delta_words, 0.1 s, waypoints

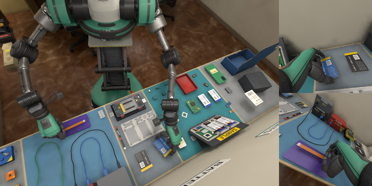R -328 731 171, 9 100 4, 43 -1 -90, 2, tips 18 34 106, 19 57 108, 6 45 64, -10 43 57, -22 42 52. L 163 726 109, -30 92 -26, -65 0 76, 55, tips 15 1 125, 15 -95 125, 6 -43 74, -10 -40 66, -21 -39 60. Base. Camera 754, 5 88 48, 100 -6 0

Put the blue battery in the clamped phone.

R away 1 tipnear 1 close 2t501505497i501496498m500500500r500500500l500500500 L down 4 near 1 open 1t500500500i500500500m500500500r500500500l500500499 B500499500
